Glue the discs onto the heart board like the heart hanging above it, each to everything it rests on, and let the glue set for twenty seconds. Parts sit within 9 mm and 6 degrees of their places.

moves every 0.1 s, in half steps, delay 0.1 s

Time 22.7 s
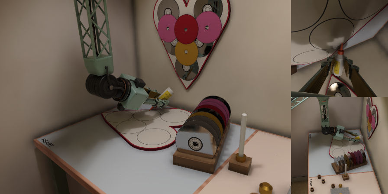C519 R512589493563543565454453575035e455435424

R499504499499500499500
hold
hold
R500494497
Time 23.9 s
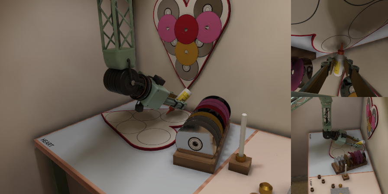C519 R531586474560548564447464577035e474427413

R520520481
R504514496
R499504499
R497492497
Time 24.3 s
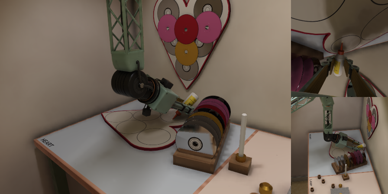C519 R535589470560550562447467578035e481428410

R495482491
R481478466
R466484441
R458490427
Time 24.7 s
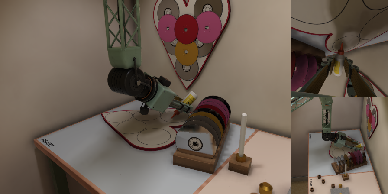C519 R532586465560551562447467578035e480425409

R458498424
R459506426
R460512430
R473518454
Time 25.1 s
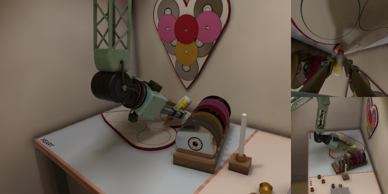C519 R523586449560550562447467578035e480425409

R488522479
R499518496
R499504499
R496490501
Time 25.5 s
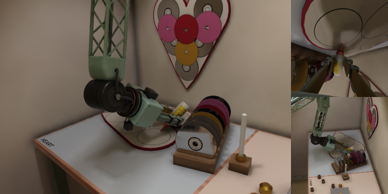C519 R521589445560550562447467578035e480431412

R489482505
R462480515
R432484524
R415492532
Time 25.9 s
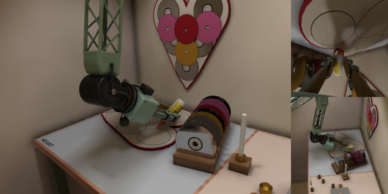C519 R516586447559550563447466578035e476427412

R413498534
R416500534
R416500534
R413504534
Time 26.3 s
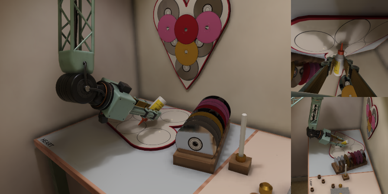C519 R498585454560550562447467578035e455426420

R419510531
R444518520
R476520509
R496514501
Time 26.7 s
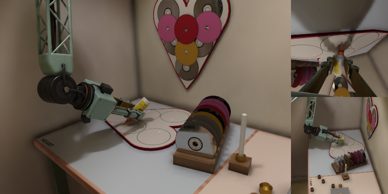C519 R484588459561550562447467578035e436428425

R500504500
R500490500
R496482510
R480480534508504503500
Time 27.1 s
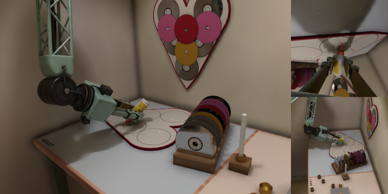C519 R484588459560550562447467578035e436429425

R462486556515508505500
R453498570520510503500
R453506567521510502500
R468518547516504502500
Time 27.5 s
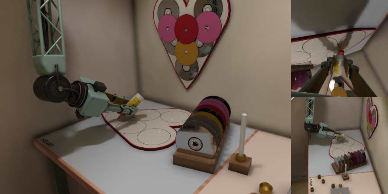C519 R477586470562545564452457577035e427429426

R484520521
R497514503
hold
hold
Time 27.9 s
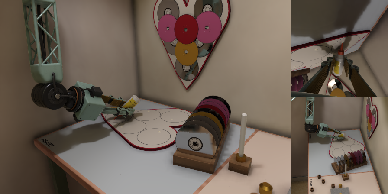C519 R473589475562542566453453575035e421435430

hold
R500486500
R501474499501502501500
R506472483505504514500
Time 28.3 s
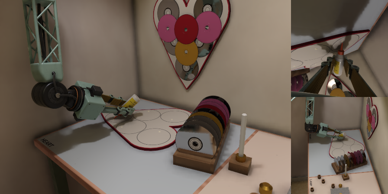C519 R473587475562542566453453575035e421435429

R513480468509506527500
R521486458512506536500
R522490457511506537500
R521492455511506537500
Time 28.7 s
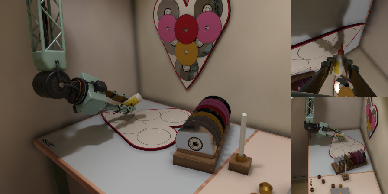C519 R476583468557549566467440573035e428425425

R521492452512508536500
R522494451513508537500
R522496451513506537500
R522496451512506538500
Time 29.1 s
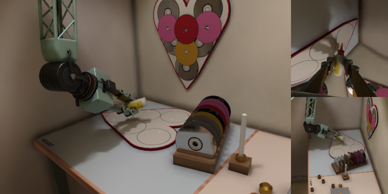C519 R481582459547556568488428568035e442418419

R522496451512506538500
R522496451511506537500
R522496451513504537500
R521496449513504537500
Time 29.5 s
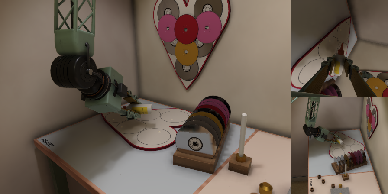C519 R485581449536561571511422562035e460413411

R522496448513506537500
R522496451513506537500
R522496451513506537500
R522496451513504537500
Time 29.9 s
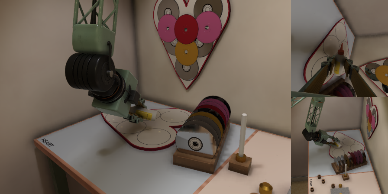C519 R489580438524562575534422553035e480413402

R521496449513504537500
R521494449515504538500
R521494447515506538500
R521496447513506537500
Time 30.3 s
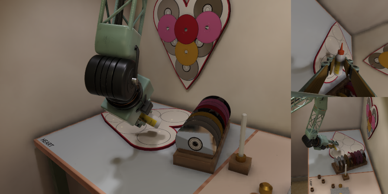C519 R493579428513559579556430544035e502415388

R518496447513504537500
R517496445515504536500
R514494442516506537500
R512494441515506538500
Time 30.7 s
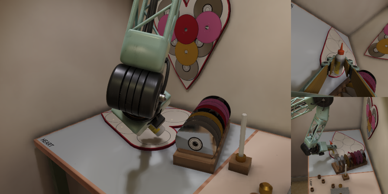C519 R497578417503554584574443535035e522419372

R510494441515506538500
R507498438513504537500
R507500438515506536500
R505504436515506536500
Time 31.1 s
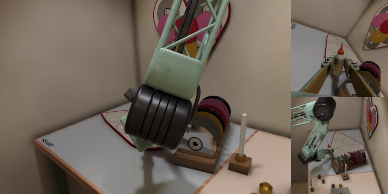C519 R499577405494545589589461525035e540428354

R507510438515506536500
R510518441513504537500
R512522444513504537500
R518524449513506534500
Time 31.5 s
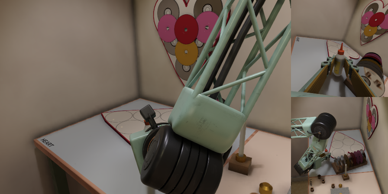C519 R500579392489534593597483518035e556441333

R522526459511506531500
R517528478507504519500
R507530493
R501524501
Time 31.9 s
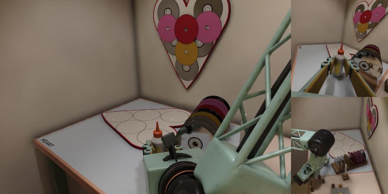C519 R504584385486525596599500515035e566456317

R500516500497502500540
R500508500499500501500
hold
hold
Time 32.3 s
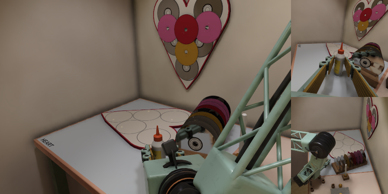C519 R504588385486525596599500514051e567461317

hold
hold
hold
hold
R502472490496494496500
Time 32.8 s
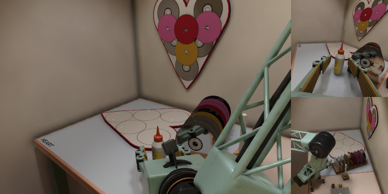C519 R504588385486525596599500514076e567460318

R503444483490486493500
R503426480486482491500
R503430486483480491500
R503430489486480491500
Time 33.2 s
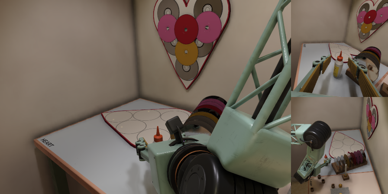C519 R504577382480533592597497523076e562442314

R507434490486480491500
R514440495485478490500
R520444500483476488460
R528450503482474490460
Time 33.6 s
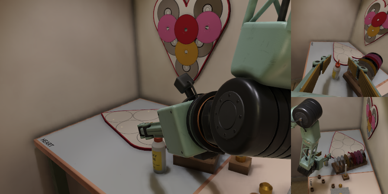C519 R506563380469544584593493537076e549413313

R541458508480474488460
R549470511479472487500
R553482515479474484460
R556492515479474484467
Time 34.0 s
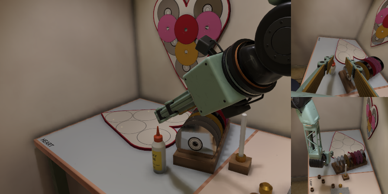C519 R515556382458558570583493556046e533392316

R556500512480474485500
R556506512479474487500
R555512511479474484500
R554516510479474484500
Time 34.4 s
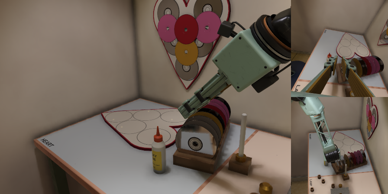C519 R527556384452571552570495572020e526386323

R554520507479474484500
R554526507479474484500
R548526507480474485500
R537526504482478487500
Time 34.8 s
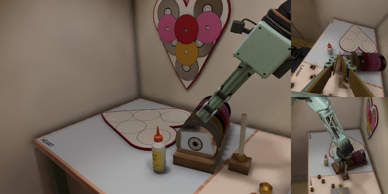C519 R538559386452582531554500584020e524388331

R524522502487484490500
R510512502493492493500
hold
hold
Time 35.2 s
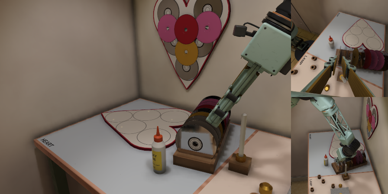C519 R543563386454586520545504589020e524392338

hold
hold
R497502500
R489518503
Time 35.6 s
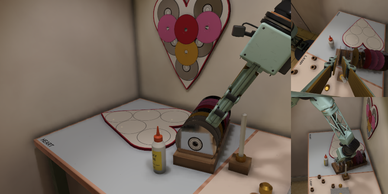C519 R543563386454587520546503589020e524391338

R480534508
R476542512
R479538509500502500480
R486524503
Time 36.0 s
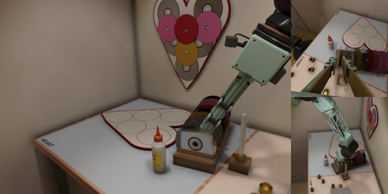C519 R539570388454586520546504589020e525394341

R493512501
hold
hold
hold
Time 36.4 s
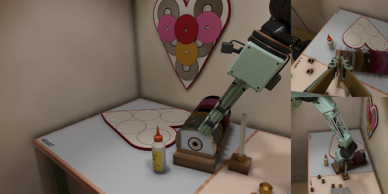C519 R537572388454586521546503589000e525396342

hold
R500500500
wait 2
R500480500
R499454501
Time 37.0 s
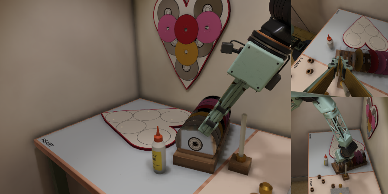C519 R537572388454586520546504589000e525396342

R496424504
R490414510499500501500
R477436525494512508500
R465470539491526514500
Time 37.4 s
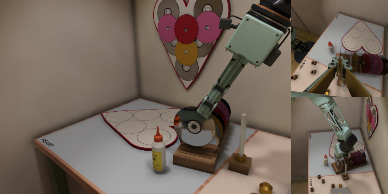C519 R536557389455587521547504588000e518386339

R458498549491534520500
R455502551491536520500
R454506556493536518500
R452508557491536517500
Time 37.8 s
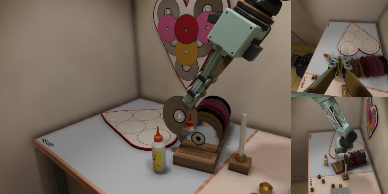C519 R527555399451583525566517574000e515385343

R452510557493536518500
R452510557493536518500
R454512559493536518500
R452512560491536517500
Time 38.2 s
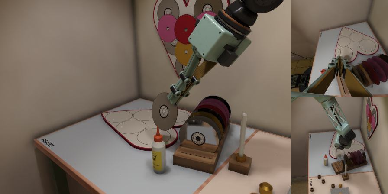C519 R517557411448579532579530554000e513387349

R451514561491536517500
R452512560491536517500
R452514560491536517500
R451514558491536517500
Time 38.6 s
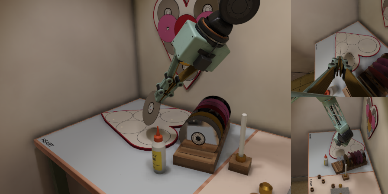C519 R507559424448576539585543530000e510390356

R452514560491536517500
R454514561491538517500
R451514561491536517500
R449514560491536517500
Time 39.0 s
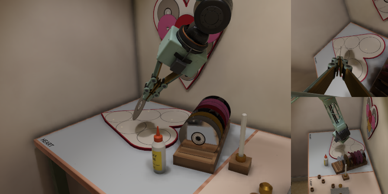C519 R497562436450574546584554504000e505392364

R452514560491536517500
R452514560491536517500
R452516560491536517500
R454514559493536515500
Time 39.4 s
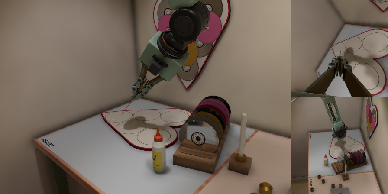C519 R487565449454572552575563480000e499394372

R454516561491536517500
R454514559490536515500
R454516559490536515500
R455516557491538514500
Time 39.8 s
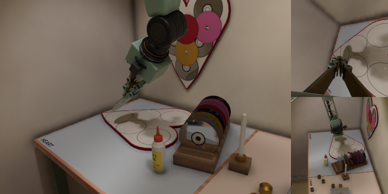C519 R478568461459571558559568457000e491396381

R457516556491538514500
R458518552490536515500
R465516542491530514500
R477514531496522510500
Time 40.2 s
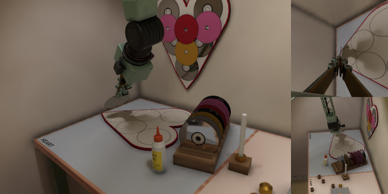C519 R469571472467571562538570440000e480397390

R490506515499512504500
R496502504
hold
hold
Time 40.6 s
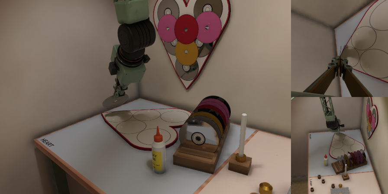C519 R467572475470572563532570436000e476398393

R500518500
R501532501
R501534501501500501500
R501522499501500501514
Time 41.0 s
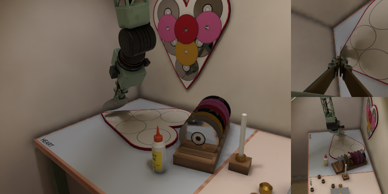C519 R467576475469571563532570436000e477401395

R501510499
hold
hold
R500502497
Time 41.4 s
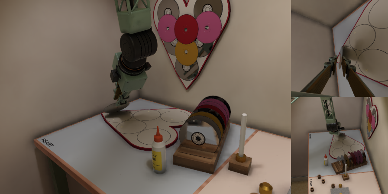C519 R467578475469571563531571436020e479404396

R506520486
R512538475
R515552472
R510556476
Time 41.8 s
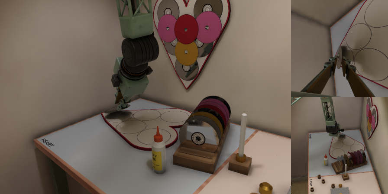C519 R468584472469571563531570436020e481407397

R509548483
R506538489
R506520489
R507508485
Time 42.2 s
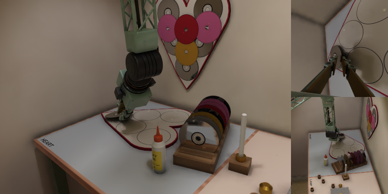C519 R470593468469571563531571437020e487416400

R509498480
R509494480
R504490493
R496486510
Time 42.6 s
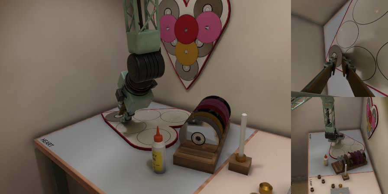C519 R472592465469571563531571436020e489416398

R479490542
R465496570
R459502584
R463506574
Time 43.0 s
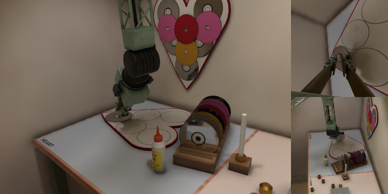C519 R467591475468571563531570436020e484415401

R481510541
R494512511
R504512493
R506512492
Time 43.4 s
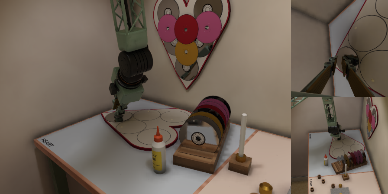C519 R463593482469571563531570436020e477417406

hold
hold
hold
R497490503
R499476504499498499500
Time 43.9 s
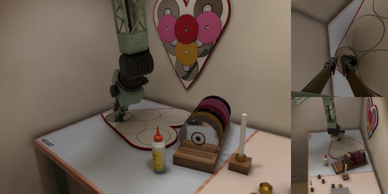C519 R464594481469571563531571436020e479418406

R513468488503490494500
R530468468506478489500
R546472453509470486500
R548472449509466486500
